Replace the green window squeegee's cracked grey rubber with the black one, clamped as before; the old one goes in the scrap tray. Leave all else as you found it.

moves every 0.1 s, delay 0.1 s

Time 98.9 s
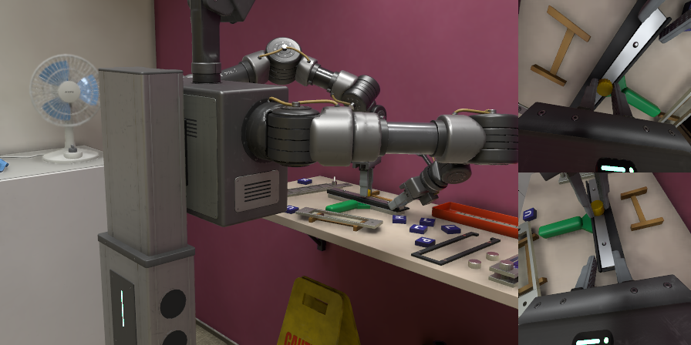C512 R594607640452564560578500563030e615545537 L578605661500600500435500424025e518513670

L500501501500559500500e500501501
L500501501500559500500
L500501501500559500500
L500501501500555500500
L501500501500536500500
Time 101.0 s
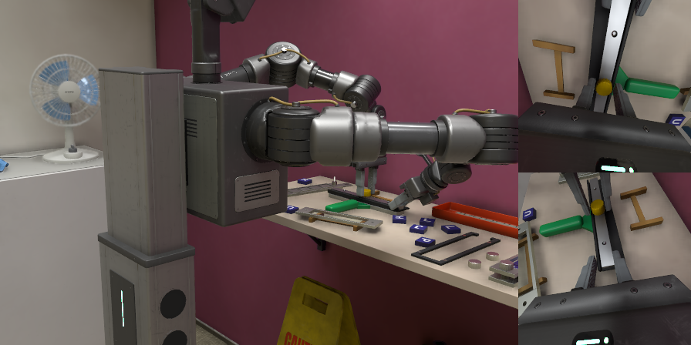C512 R594607640452564560578500563030e615545537 L578606661500600500433500425033e519518672

L500500500501441500500e501506501
L500500500500441500500e502503499
L500500500500440500500e500499499
L500501500500440500500e500499499
L500500500500441500500e501500499
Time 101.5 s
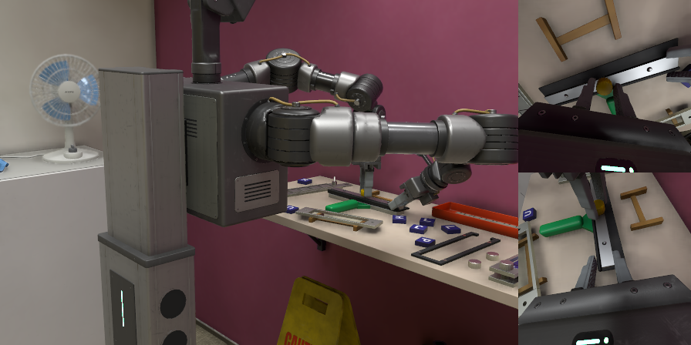C512 R594607640452564560578500563030e615545537 L578606661500600500531500405033e519520673

L500500500500441500500e501502500
L500500500500442500500e500500500
L500500500500440500500e500498499
L500500500500440500500e500500500
L500500500500441500500e500502501
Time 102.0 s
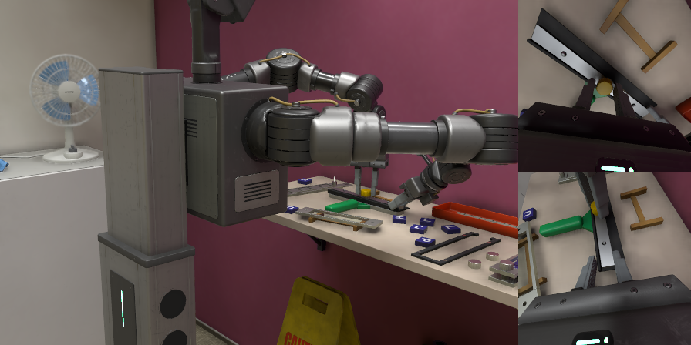C512 R594607640452564560578500563030e615545537 L578606661500600500598500479033e519520673

L500500500500441500500e500500500
L500500500500441500500e500498499
L500500500500441500500e500500500
L500500500500440500500e500502501
L500500500500441500500e500500500
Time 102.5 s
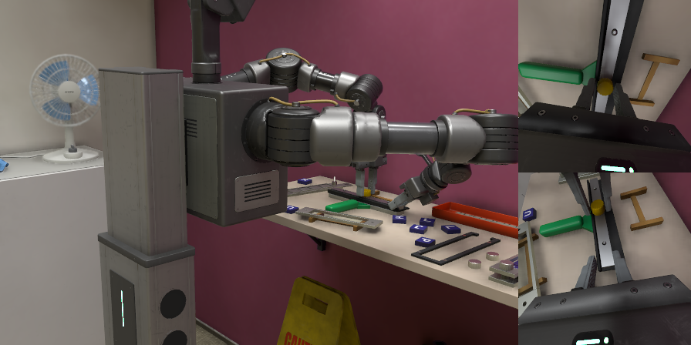C512 R594607640452564560578500563030e615545537 L578606661500600500568500573033e519520673

L500500500500441500500e499498500
L500500500500440500500e500500500
L500500500500441500500e500502501
L500500501500440500500
L500500501500445500500e500509504
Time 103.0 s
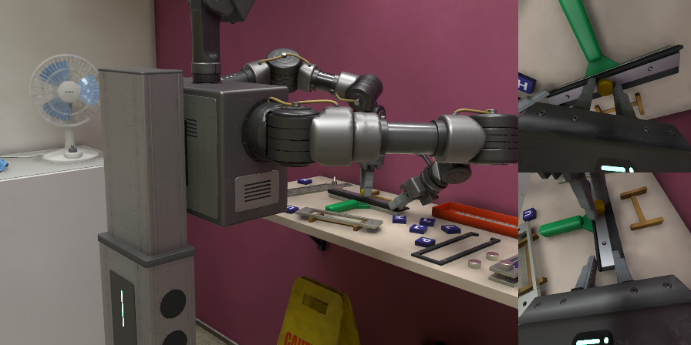C512 R594607640452564560578500563030e615545537 L578606661500600500471500596033e519521673

L500501500500464500500
L500501500500485500500
hold
hold
L500500500500501500494
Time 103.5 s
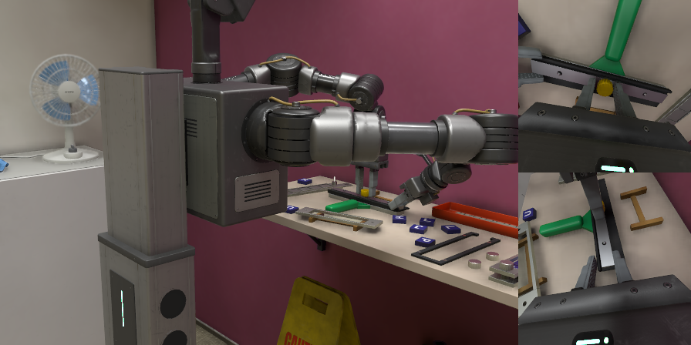C512 R594607640452564560578500563030e615545537 L578606661500600500434500575033e519523674

hold
hold
L500499500500500500494
hold
hold
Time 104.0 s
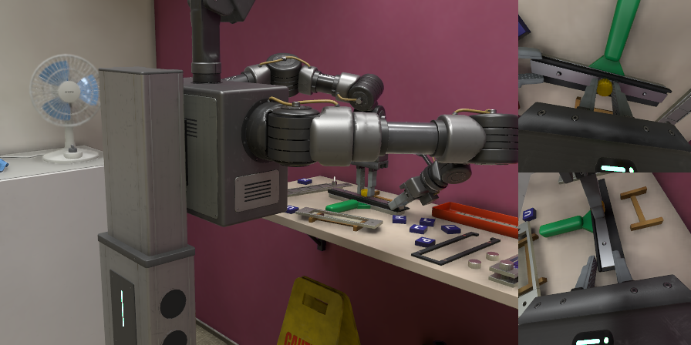C512 R594607640452564560578500563030e615545537 L578606661500600500434500575025e519523674

L500499500500504500500
L500500500500523500494
L500500500500544500500e498488497
L500500500500557500500
L500500500500559500500
L500500500500559500500
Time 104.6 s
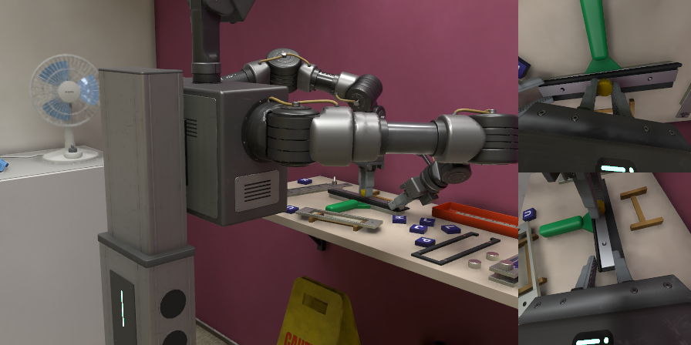C512 R594607640452564560578500563030e615545537 L578606661500600500490500599025e519518672

L500500500500558500500e498484493
L500500500500559500500e499487493
L500500500500560500500e499492496
L500500500500559500500e500499499
L500499500500559500500e500500500
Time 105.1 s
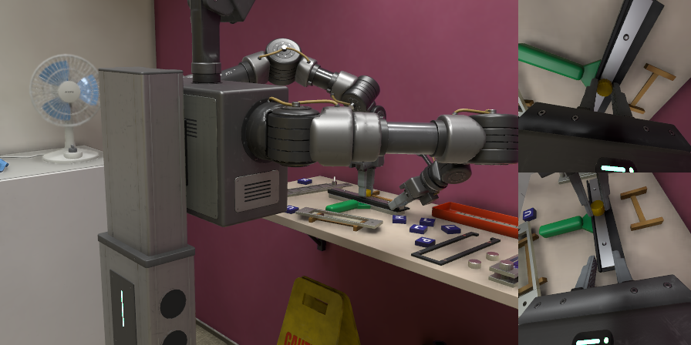C512 R594607640452564560578500563030e615545537 L578606661500600500581500559025e518514670

L500500500500559500500e500500500
L500500500500558500500e501500499
L500500500500559500500e501501500
L500500500500559500500e500500500
L500500501500559500500e500499499
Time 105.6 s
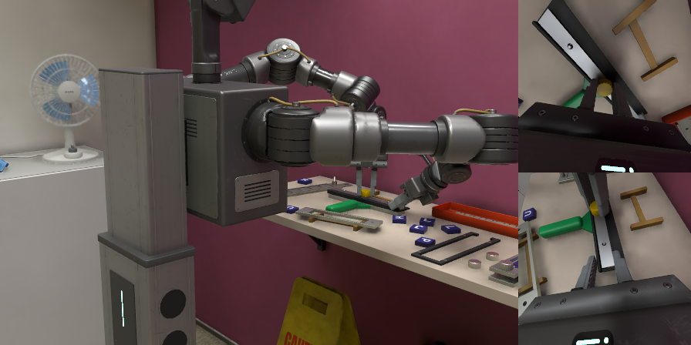C512 R594607640452564560578500563030e615545537 L578606661500600500587500451025e519514670

L500499501500559500500e500499499
L499500501500559500500e501501500
L499500500500558500500e500500500
L499500500501559500500e500500500
L500500500501559500500e500500500
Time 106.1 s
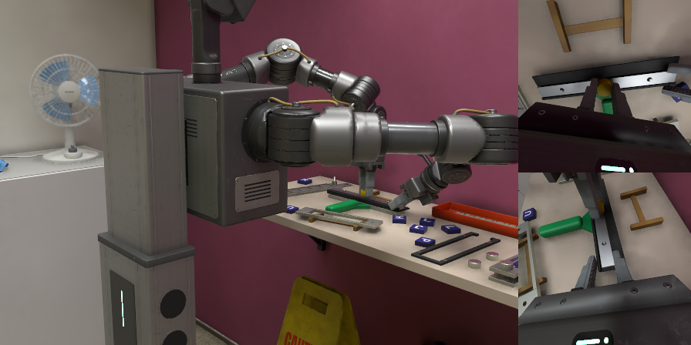C512 R594607640452564560578500563030e615545537 L578606661500600500512500401025e518514670

L500500501500559500500e500498499
L500500501500559500500e500499499
L500500501501559500500e500501500
L500500500500559500500e500501501
L500500500500559500500e500499500
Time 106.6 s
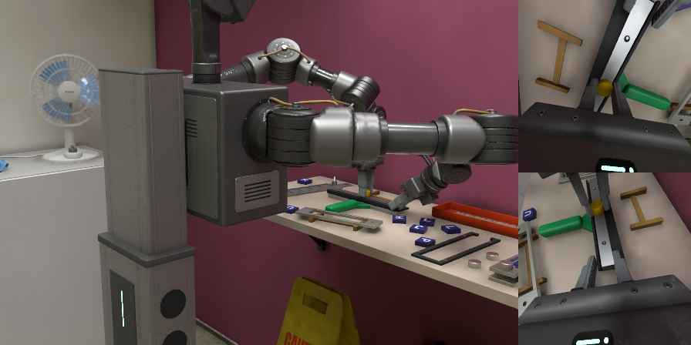C512 R594607640452564560578500563030e615545537 L578606661500600500421500439025e518514670

L500500500500559500500e500498499
L500500500500560500500
L501499500500555500500
L501499500500536500500
hold
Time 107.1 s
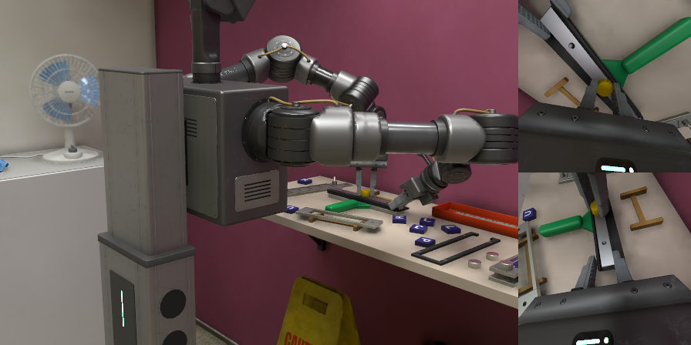C512 R594607640452564560578500563030e615545537 L578606661500600500406500533025e518511668

L500499500500503500500
hold
hold
L500499500500499500510
L500499500500500500509
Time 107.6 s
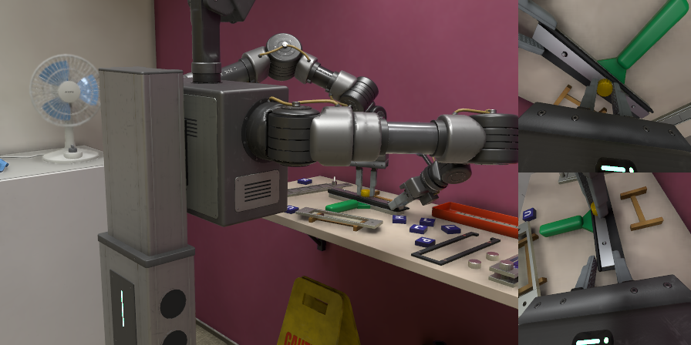C512 R594607640452564560578500563030e615545537 L578606661500600500408500539027e518510668

hold
hold
L500501500500487500500
L500501500500465500500
L499501500500448500500
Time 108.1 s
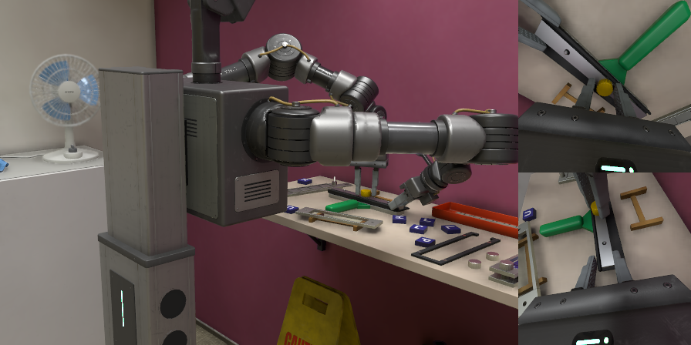C512 R594607640452564560578500563030e615545537 L578606661500600500402500519034e518512669

L500500500500442500500
L500500501500441500500
L500500501500440500500
L500500500500441500500
L500500500501441500500
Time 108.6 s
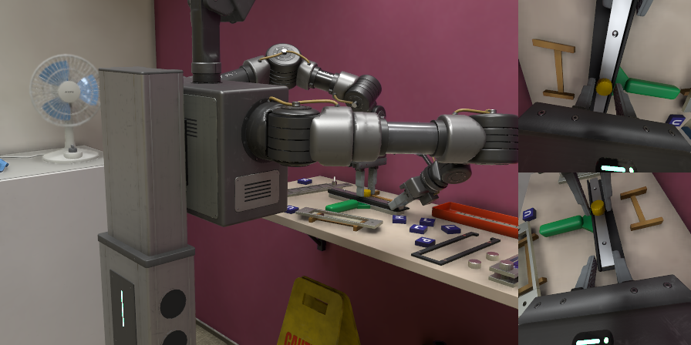C512 R594607640452564560578500563030e615545537 L578606661500600500433500425034e519519673

L500500500501441500500e500504501
L500500500500441500500e500500500
L500500500500441500500e500499499
L500500500500440500500e500501500
L500500500500440500500e500500500
